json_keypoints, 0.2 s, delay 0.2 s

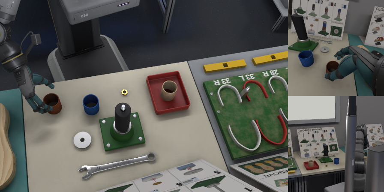R 497 -260 67, 23 53 -82, 91 -42 -1, 58, tips 12 4 104, 18 75 106, 4 75 105. Camera 941 -248 824, -39 27 -88, 43 90 9
{"arm": {"points": [468.7, -323.0, 164.9, 461.0, -243.7, 67.0, 532.4, -276.3, 66.4], "thumb": [12.4, 4.1, 104.3], "index": [17.9, 75.3, 105.5], "middle": [3.7, 74.9, 105.4]}}

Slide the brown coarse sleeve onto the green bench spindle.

{"arm": {"points": [470.8, -323.5, 136.4, 470.3, -247.5, 38.2, 528.2, -274.1, 38.0], "thumb": [12.4, 12.4, 104.3], "index": [17.9, 68.9, 105.5], "middle": [3.5, 67.0, 105.4]}}
